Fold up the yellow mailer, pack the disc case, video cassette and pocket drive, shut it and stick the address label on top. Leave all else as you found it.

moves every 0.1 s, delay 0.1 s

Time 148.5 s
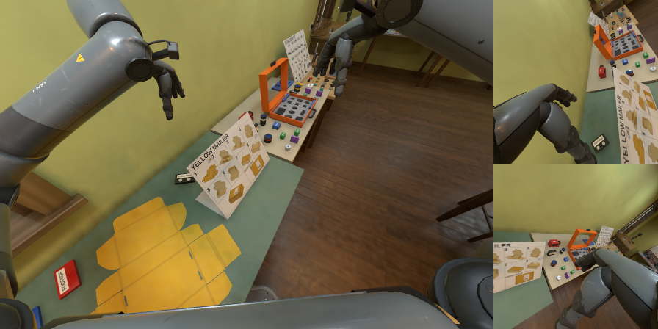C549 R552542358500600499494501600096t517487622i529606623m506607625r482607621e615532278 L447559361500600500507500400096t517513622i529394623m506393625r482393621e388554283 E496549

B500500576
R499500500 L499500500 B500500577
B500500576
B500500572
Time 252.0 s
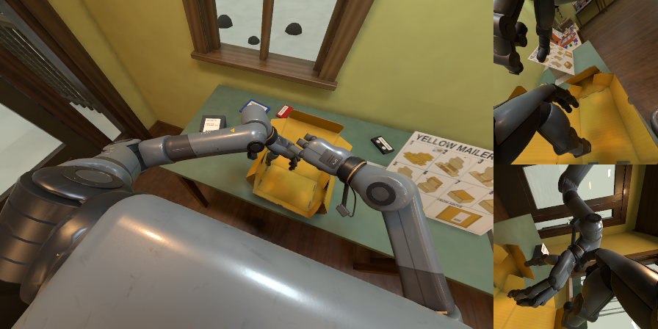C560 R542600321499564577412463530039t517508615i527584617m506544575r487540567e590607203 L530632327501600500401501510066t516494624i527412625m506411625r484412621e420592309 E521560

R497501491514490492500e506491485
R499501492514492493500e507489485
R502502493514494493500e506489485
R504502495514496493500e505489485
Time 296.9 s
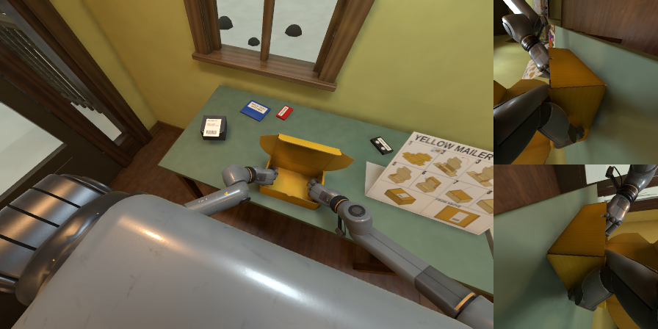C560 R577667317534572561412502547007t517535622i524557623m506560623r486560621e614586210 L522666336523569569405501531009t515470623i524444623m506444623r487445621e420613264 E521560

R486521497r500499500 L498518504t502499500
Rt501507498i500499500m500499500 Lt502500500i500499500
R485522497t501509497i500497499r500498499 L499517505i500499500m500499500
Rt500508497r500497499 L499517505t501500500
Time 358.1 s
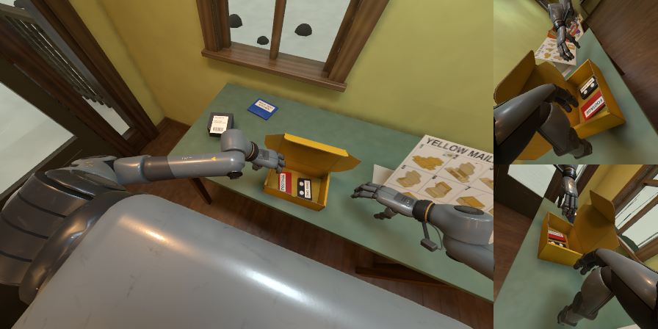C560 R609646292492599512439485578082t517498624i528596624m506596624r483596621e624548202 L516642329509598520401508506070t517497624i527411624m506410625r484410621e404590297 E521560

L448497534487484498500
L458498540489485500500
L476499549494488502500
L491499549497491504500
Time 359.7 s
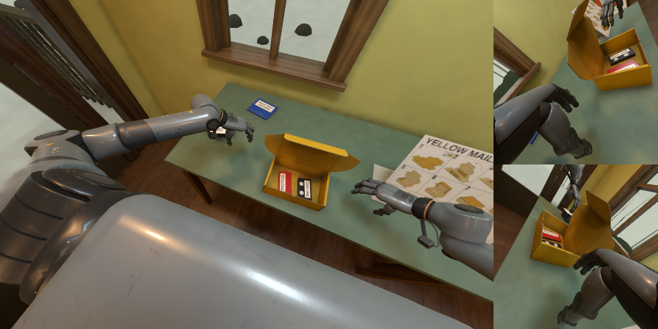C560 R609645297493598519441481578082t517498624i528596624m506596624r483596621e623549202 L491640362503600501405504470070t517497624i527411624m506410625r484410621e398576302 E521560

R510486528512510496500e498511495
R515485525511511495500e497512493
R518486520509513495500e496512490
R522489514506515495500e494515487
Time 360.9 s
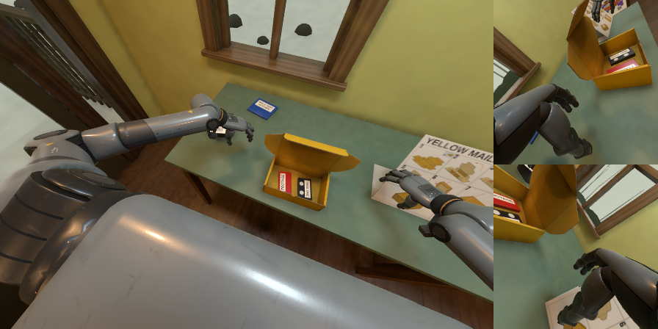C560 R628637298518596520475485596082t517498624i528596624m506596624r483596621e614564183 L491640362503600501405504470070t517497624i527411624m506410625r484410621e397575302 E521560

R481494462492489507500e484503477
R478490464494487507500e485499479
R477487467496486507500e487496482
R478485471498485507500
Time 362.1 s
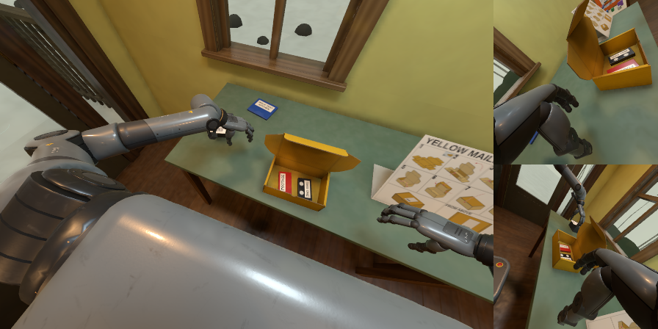C560 R608625267492599511438486577082t517498624i528596624m506596624r483596621e599563164 L491640362503600501405504470070t517497624i527411624m506410625r484410621e397576302 E521560

hold
hold
hold
B505500500
B516500500
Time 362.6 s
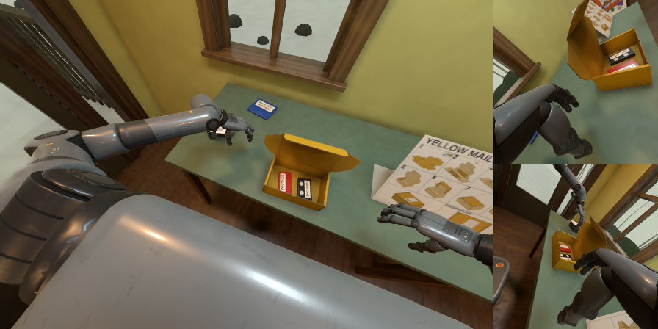C560 R608625267491599511438486577082t517498624i528596624m506596624r483596621e599563164 L491640362503600501405504470070t517497624i527411624m506410625r484410621e397575302 E521560

B530500500
R501502504 B542500501
B551500501
B557500501
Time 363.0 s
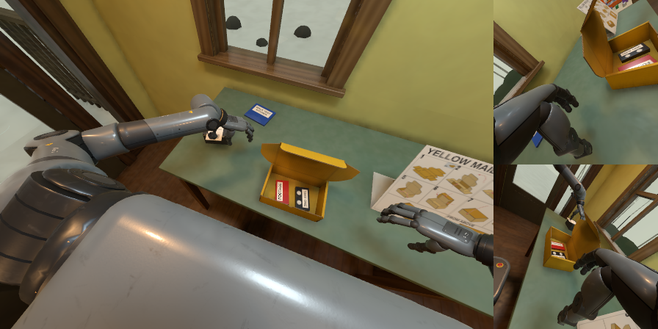C560 R608625267492599511438486577082t517498624i528596624m506596624r483596621e598563161 L491640362504600501405504470070t517497624i527411624m506410625r484410621e397576300 E521560

B559500501
B556500500
B550500500
L499499499 B541500500
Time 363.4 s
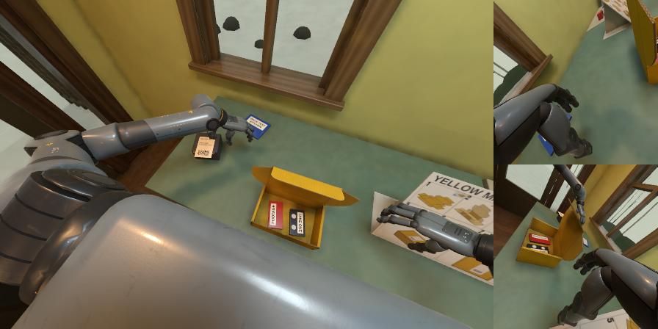C560 R608625266491599511438486577082t517498624i528596624m506596624r483596621e598563160 L491640362503600501405504470070t517497624i527411624m506410625r484410621e396575299 E521560

R500499498500500500500 B529500500
R499499497 B515500500
hold
hold
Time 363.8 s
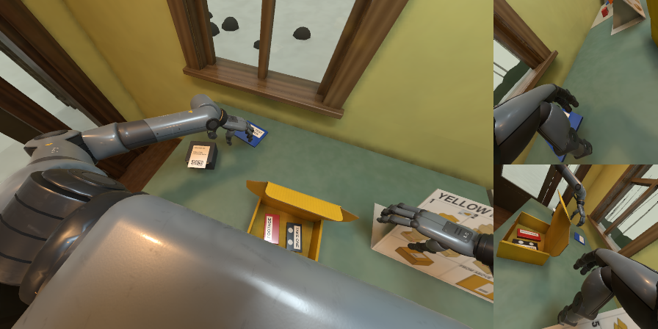C560 R608625266491599510438486577082t517498624i528596624m506596624r483596621e599563162 L490641362503600501405503470070t517497624i527411624m506410625r484410621e397575301 E521560

hold
hold
hold
hold
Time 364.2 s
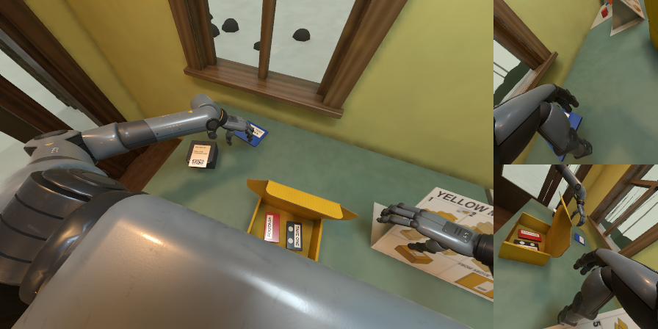C560 R608625267491599511438486577082t517498624i528596624m506596624r483596621e599563164 L491640362503600501405504470070t517497624i527411624m506410625r484410621e397575302 E521560

hold
L501500502
L509507520t500506500i501494500m500494500r499494500
L517515539t500511500i501488501m500488500r499489500
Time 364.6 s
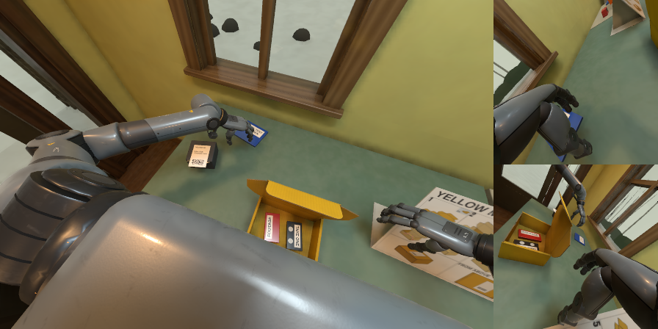C560 R608625267491599511438486577082t517498624i528596624m506596624r483596621e600563164 L491641364503600501405504470070t517497624i527410624m506410625r484410621e398576303 E521560

L522520551t500515498i501489500m500484500r499485500
L524521554i501492499r499491500
L523522552i500495498r499494500
L520523546
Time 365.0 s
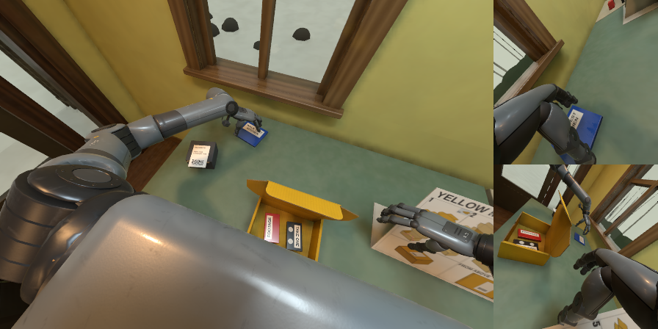C560 R608625266491599511438486577082t517498624i528596624m506596624r483596621e599563163 L501650386503600500405503470096t517511622i529399625m506394625r482396621e416583314 E521560

L514527530r500498500
L507528515
L501518505
L499505501
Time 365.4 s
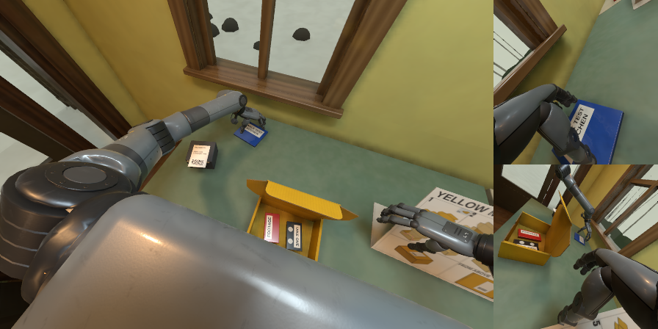C560 R608625266491599511438486577082t517498624i528596624m506596624r483596621e599563164 L506661397503600500405503470096t517513622i529397625m506393625r482393621e436586320 E521560

hold
hold
hold
hold
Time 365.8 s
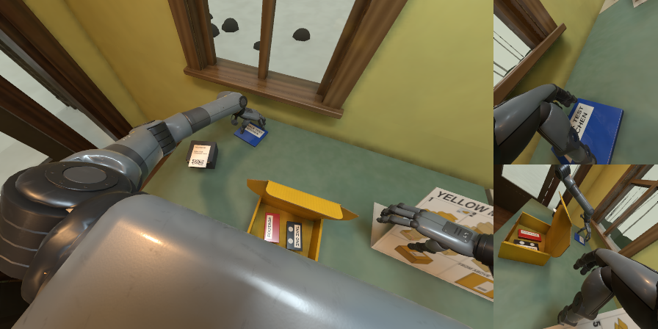C560 R608625267491599511438486577082t517498624i528596624m506596624r483596621e599563164 L506661397503600501405504470096t517513622i529397625m506393625r482393621e437587321 E521560

hold
hold
L500500500
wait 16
L500501500
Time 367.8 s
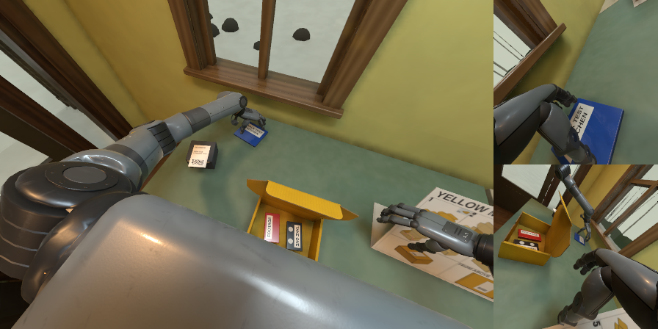C560 R608625267491599511438486577082t517498624i528596624m506596624r483596621e599563164 L506662397503600501405504470096t517513622i529397624m506393625r482393621e437587320 E521560

L500503501
L500505502
L499505502
L499505501
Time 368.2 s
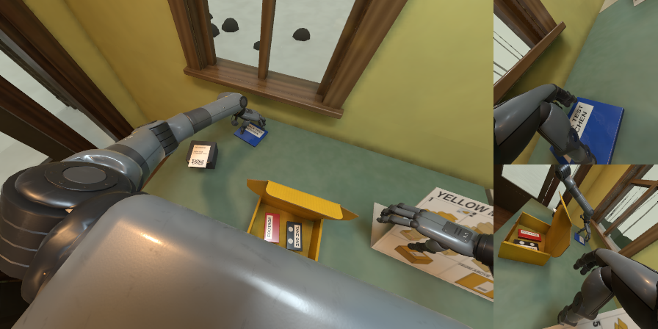C560 R608625267491599511438486577082t517498624i528596624m506596624r483596621e599563164 L506663398503600501405504470096t517513622i529397624m506393625r482393621e438587321 E521560

L500505500
L500505500
L500505500
L500504500
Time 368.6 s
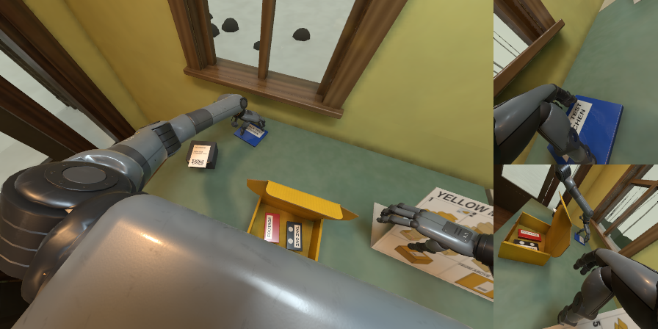C560 R608625267491599511438486577082t517498624i528596624m506596624r483596621e599563164 L506666398503600501405503470096t517513622i529397624m506393625r482393621e440587321 E521560

L500504500
L500505500
L500500500
hold
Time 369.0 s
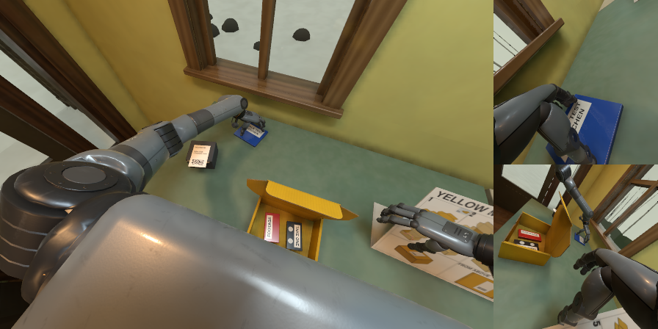C560 R608625267491599511438486577082t517498624i528596624m506596624r483596621e599563164 L506666398503600501405503470096t517513621i529397624m506393625r482393621e441588321 E521560

hold
hold
hold
hold
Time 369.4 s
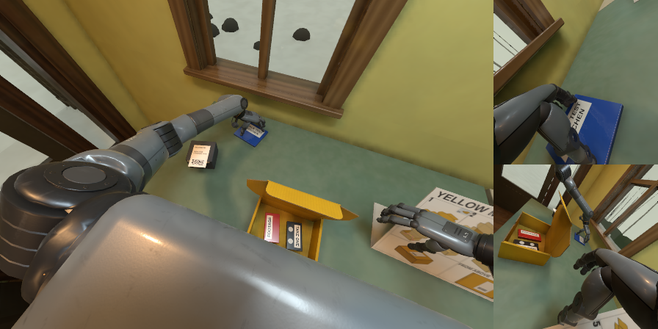C560 R608625267491599511438486577082t517498624i528596624m506596624r483596621e599563164 L506666398503600501405503470096t517513622i529396624m506393625r482393621e441588321 E521560

Lt500499500
hold
L499501499
L499503499
L499506498t500498500
L499507496
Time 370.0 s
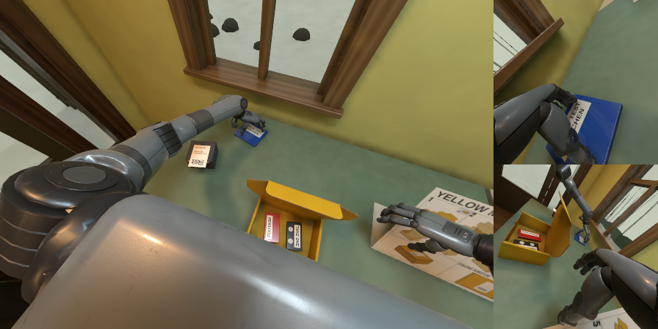C560 R608625267491599511438486577082t517498624i528596624m506596624r483596621e599563164 L506666398503600501405503470096t517513621i529396624m506393625r482393621e440588321 E521560

L498508491499500501500t501497500
L495509479t503495501
L493510467499499500500t503496501
L490510458t504497501
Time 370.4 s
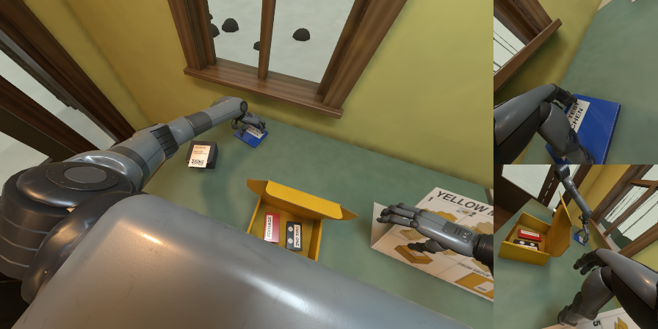C560 R608625267491599511438486577082t517498624i528596624m506596624r483596621e599563164 L505667394502600502405502470096t515511621i529396624m506391624r482393621e436589319 E521560

L489510453499499499500i500498499m500504501
L489510452499498499500t505498501
L490510453m500505501
L490510453499499499500t505498501
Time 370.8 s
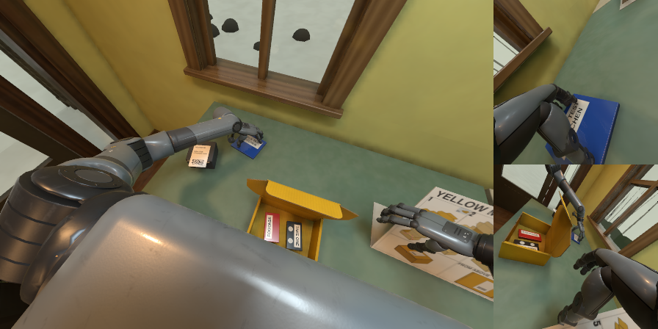C560 R608625267491599511438486577082t517498624i528596624m506596624r483596621e599563164 L502666377501600502405502468096t515510621i529397625m506391624r482393621e419592310 E521560

L490510452499499499500t505498501i500496499
L489510451498498499500i501495498m500504501
L488510452m500504501
L486510453499499499500i500498499m500504501
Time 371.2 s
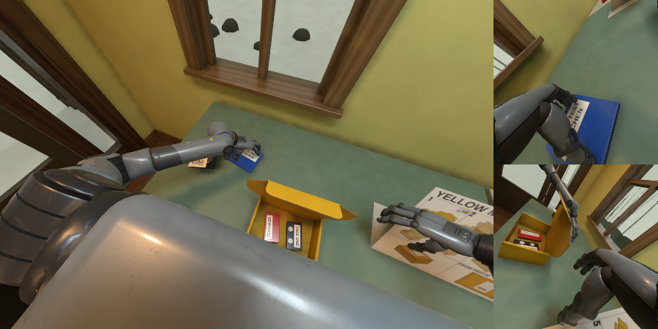C560 R608625267491599511438486577082t517498624i528596624m506596624r483596621e599563164 L498666357502600502406502466096t517511621i529395624m506392624r482393621e407593298 E521560

L484510454499499499500
L480510456498498500500t504497501i500501500m500504501
L478510457
L475510458499498499500
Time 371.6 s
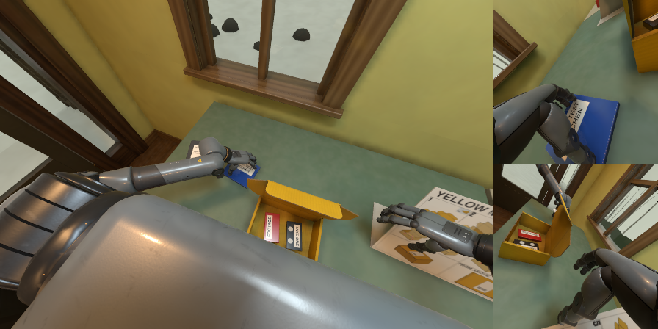C560 R608625267491599511438486577082t517498624i528596624m506596624r483596621e599563164 L492666338502600502406502465096t518510622i529394623m506392624r482393621e397592284 E521560

L474510458
L474510458499499500500
L473509458499498500500m500504501
L473509458
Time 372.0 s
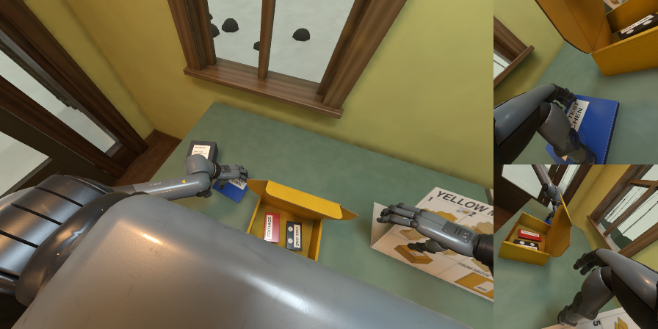C560 R608625267491599511438486577082t517498624i528596624m506596624r483596621e599563164 L482666321502600502407502463096t518510622i529394623m506393624r482393621e388586270 E521560

L474509459
L475509461499499500500t502499500
L476509465499498500500
L480508470t502499500
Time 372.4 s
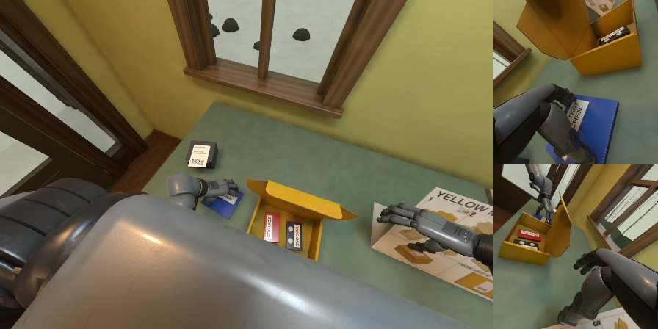C560 R608625267491599511438486577082t517498624i528596624m506596624r483596621e599563164 L472666304502600501408502462096t518510622i529394623m506393624r482393621e382577255 E521560

L484508477500499500500t501498501
L490508487
hold
hold
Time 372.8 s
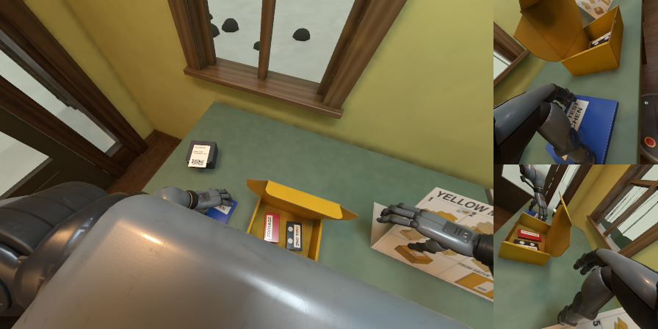C560 R608625267491599511438486577082t517498624i528596624m506596624r483596621e599563164 L467666295502600501408502461096t518509622i529394623m506393625r482393621e380572246 E521560

L496508498t501498500
hold
hold
hold
Lt501499500
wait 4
R499497501 L497505498
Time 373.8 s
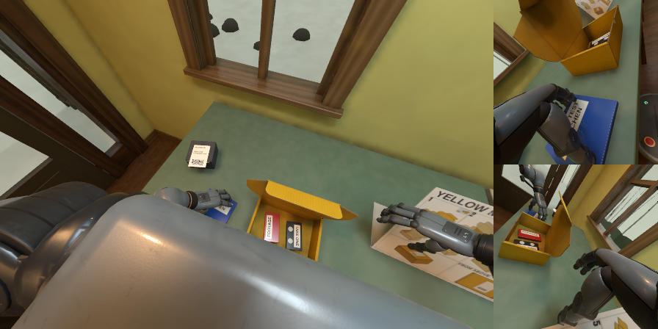C560 R608625267491599511438486577082t517498624i528596624m506596624r483596621e599563164 L467666295502600501408502460096t518510622i529394623m506393624r482393621e380572245 E521560

R499490501e500491500 L497499498e501493499
R500482500e500482500 L497489499e501484499
R500477500e500478500 L499479500t499502501m500501501e500478500
R500476499e500479499 L500475500t499504500m500497499e499476500
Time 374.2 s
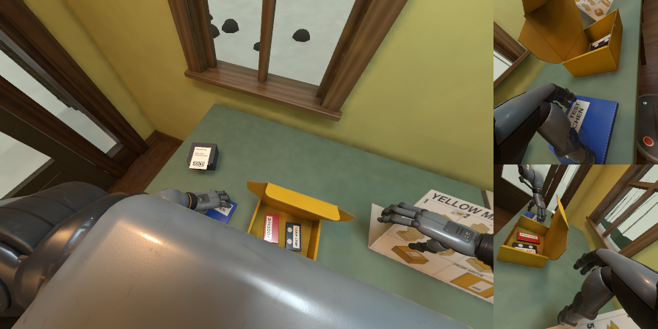C560 R608624267491599511438486577082t517498624i528596624m506596624r483596621e599564164 L466667294502600501408502460096t519509622i529394623m506397625r482393621e381573245 E521560

R500478499e500480499 L501477500t499503500e499478500
R500483500e500481500 L500483500m500497499e501482500
R500490501e501483501 L500490500e502488500
Le502496500
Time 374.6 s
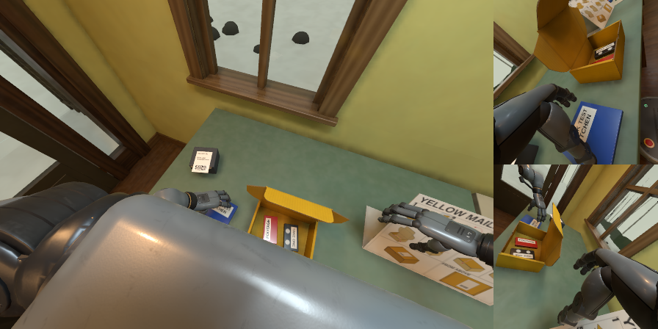C560 R608624267491599511438486577082t517498624i528596624m506596624r483596621e599564164 L466667294502600501408502460096t518512622i529394623m506393625r482393621e381572245 E521560

R500500500
hold
hold
hold
B497500500
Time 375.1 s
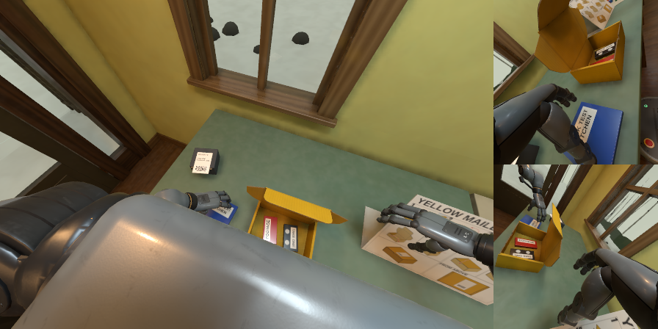C560 R608625267491599511438486577082t517498624i528596624m506596624r483596621e599563164 L466668294502600501408502460096t518512622i529394623m506393625r482393621e381572245 E521560

B486500501
B472500501
B460500502
B450500502
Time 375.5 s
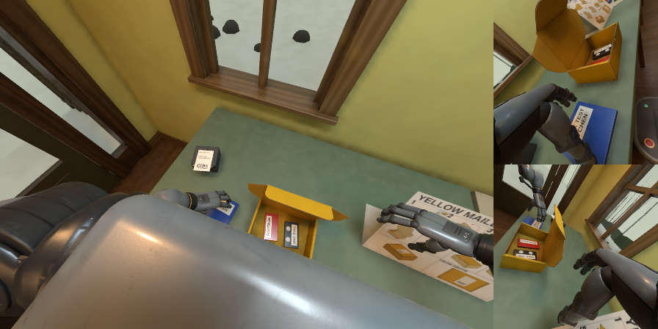C560 R608625266491599510438486577082t517498624i528596624m506596624r483596621e599562161 L466668293502600500408502460096t517512622i529394623m506393625r482393621e380572242 E521560

B443500502
B441500502
L500500501 B444500503
B451500503
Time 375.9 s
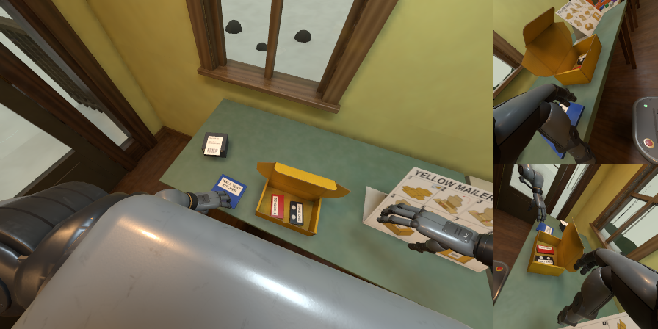C560 R608625267491599511438486577082t517498624i528596624m506596624r483596621e600563164 L466668294502600501408502460096t517512622i529394623m506393625r482393621e381572245 E521560

B460500503
B472500501
B486500500
hold
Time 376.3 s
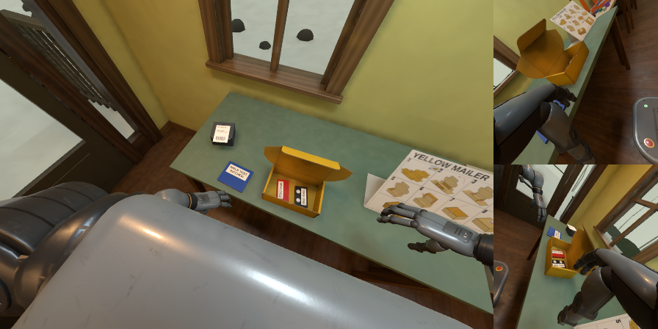C560 R608625267491599511438486577082t517498624i528596624m506596624r483596621e600563165 L466668295502600501408503460096t517512622i529394623m506393625r482393621e381572246 E521560

hold
hold
hold
hold
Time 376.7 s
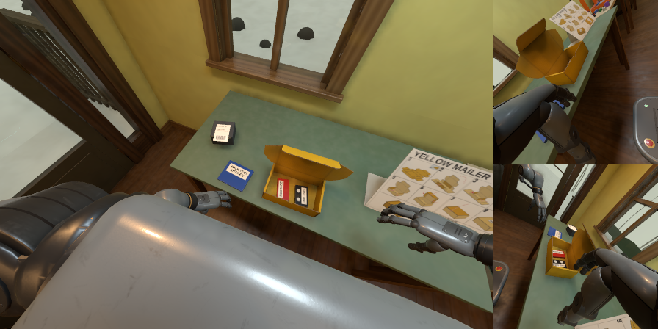C560 R608625266491599511438486577082t517498624i528596624m506596624r483596621e599563163 L466668294502600501408502460096t517512622i529394623m506393625r482393621e380572244 E521560

R481508507501498500500t500504500i499495500m500496500r500497500 L500497507500504499500t499496501i499510502m500504500r500504500
R464517517501496501500t500510500i499489500m500490500r501491500 L502495518500509498500t499491502i499515502m500510500r501510500
R455521524501495502500t500512500i499487500m500488500r501489500 L502494526499511497500t499490501i498516501m500512500r501512500
R452522525502494502500t500511500i499487500m500488500r501489500e515505518 L502493527499512496500t500488500i499512500m500512500r501512500
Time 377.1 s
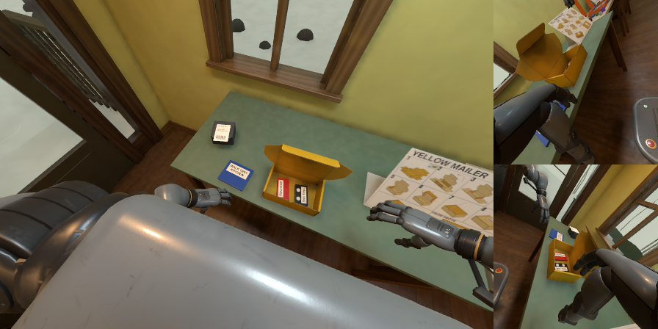C560 R600629271490599512436485575073t517502624i528591624m506592624r483593621e601564167 L467667298503600501406504466092t517508623i528403625m506397625r482398621e379570255 E521560

R454521521503494501500t500511500i499487500m500488500r501489500 L502493525500512496500t500489500i499511500m500512500r501512500
R458519517503495501500t500510500i500495500m500489500r501488500 L501493522500512497500t500489500i499512500m500512500r501512500
R465515514502496502500t500508500i500495500m500495500r500495500 L501493518499510498500t500487500i499512500m500512500r501512500e510472549
R473509512501497501500t500502500i500497500m500497500r500495500 L500495515499507498500t500488500i500505500m500512500r501512500e510478535
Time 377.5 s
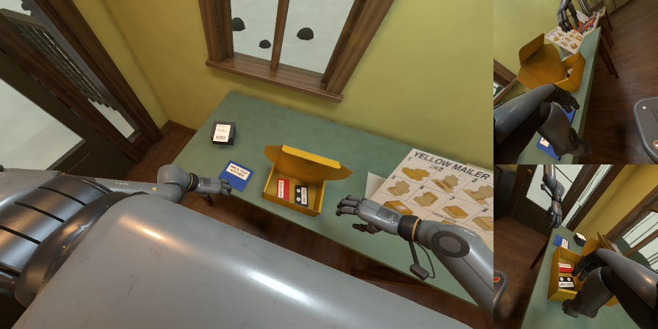C560 R580638279487598513430482569044t517515624i526576624m506576625r485578621e608567174 L468664309509600500402509484062t517494624i527419625m506413625r484414621e380558280 E521560

R479506511501498501500t500503500 L501497510499505498500t500490500i500504500m500510500r500505500e510482528
R480505509502498501500t501508498i500496499m500496499 L500497509500505499500t500498500m500505500r500505500
R481506508501498501500t500501500i500499500m500499500 L498498510500505500500t500498500m500503500r500503500
R479506509501498501500t500508499i500495500m500497500 L500496511499505499500i500501500m500501500e508493515
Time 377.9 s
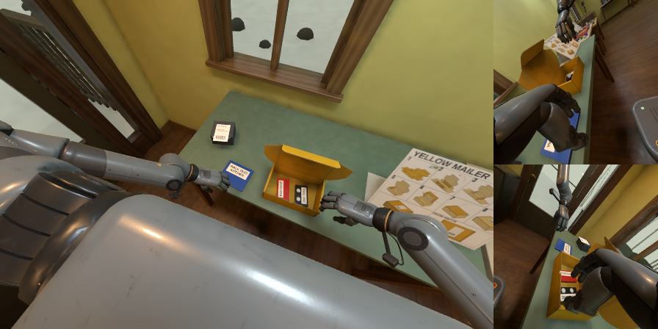C560 R570642284485598514427480566035t517521623i526573624m506573624r485573621e609573180 L467662315511599499401511493040t517482624i526426625m506426625r485423621e385550293 E521560

R467505516501497501500t499497501i500501501m500501501 L503493517499509497500t501491498i500505499m500503499r500502500e505501509
R454504523501496501500m500501500 L505491525499513496500t500499500i500501500m500501500
R447503527501495501500 L504491529499514496500t500492499i500504500m500503500
R446503527501495501500t500498500 L502491530499514496500t499502501i500497501m500499501
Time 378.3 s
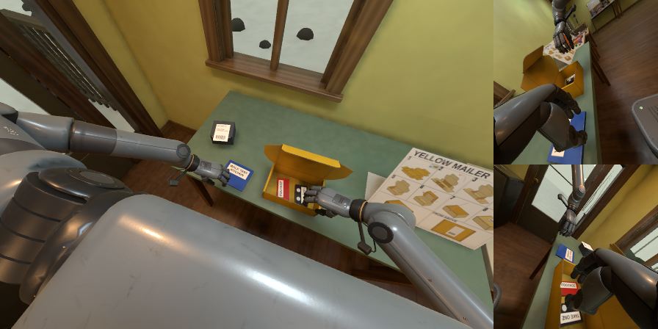C560 R555644292483598514425478562033t517522624i526571625m506572625r485573621e607585189 L468659323514599497401514506032t517478623i526430624m506428624r485427621e387550298 E521560

R446502526501495501500i500501500e475539535 L502491529499513496500i500498500m500499500
R447502526501496501500 L502491529500513496500
R447502526501496501500 L502492529500513496500
R447503526501495501500 L502493528500513497500
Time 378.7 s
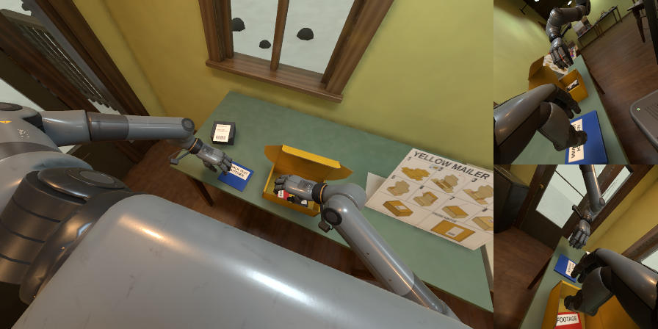C560 R531646304481597513421477556036t516520624i526573625m506573624r485573621e597603205 L469656336519598493405520526035t516479624i526428625m506427625r485427621e391557302 E521560

R447503527502495501500 L502494527500512497500
R449504527501496501500 L502497524499511497500
R457511530501497501500e470512537 L501503519500509498500
R468518531501498501500e473507534 L501508513500506499500
